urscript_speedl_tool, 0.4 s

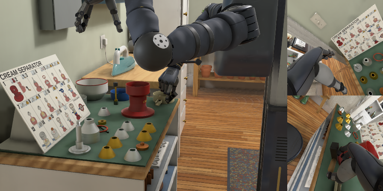R 117 451 1556, -9 99 6, -44 1 -90, 30, tips 17 15 124, 18 75 125, 7 45 63, -10 43 56, -22 42 50. L -130 97 1089, 0 100 -1, 98 0 -18, 96, tips 15 12 123, 21 -106 124, 4 -106 125, -13 -107 122, -28 -104 102. Base. Camera 517, 0 27 96, 100 0 0

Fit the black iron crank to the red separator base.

speedl(in_tool([-0.083, -0.057, -0.025, 0.01, 0.50, -0.13]), a=5) # right
rq_move(215) # right
set_thumb([0.000, 0.000, 0.000]) # right
set_index([0.000, 0.000, 0.000]) # right
set_middle([0.000, 0.000, 0.000]) # right
set_ring([0.000, 0.000, 0.000]) # right
set_little([0.000, 0.000, 0.000]) # right
speedl(in_tool([0.000, 0.000, 0.000, 0.00, 0.00, 0.00]), a=5) # left
rq_move(0) # left
set_thumb([0.000, 0.000, 0.000]) # left
set_index([0.000, 0.000, 0.000]) # left
set_middle([0.000, 0.000, 0.000]) # left
set_ring([0.000, 0.000, 0.000]) # left
set_little([0.000, 0.000, 0.000]) # left
set_base([0.000, 0.000, 0.000])
